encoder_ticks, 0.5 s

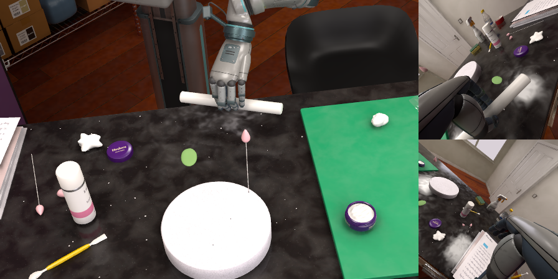R joints 151 9 42 67 -10 -69 26, 599 0 1208, 0 0 -100, 89 46 0, 93, tips 15 -10 122, 21 103 119, 4 105 123, -13 105 119, -28 101 98. L joints 157 111 45 118 45 96 162, 464 425 970, 0 0 -100, -100 4 0, 18, tips 16 -30 122, 20 -64 123, 4 -62 123, -12 -60 119, -27 -58 108. Torso joints 747. Camera 1374 834 1834, -64 -32 -70, -37 93 -9
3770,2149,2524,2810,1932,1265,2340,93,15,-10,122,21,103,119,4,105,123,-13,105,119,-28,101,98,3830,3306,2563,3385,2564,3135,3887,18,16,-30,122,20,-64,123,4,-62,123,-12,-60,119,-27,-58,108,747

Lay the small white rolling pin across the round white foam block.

3771,2150,2524,2811,1932,1265,2340,93,15,-10,122,21,103,119,4,105,123,-13,105,119,-28,101,98,3736,3002,2548,3210,2866,2904,3945,4,17,-60,109,20,-45,117,4,-53,119,-12,-57,118,-27,-58,108,747
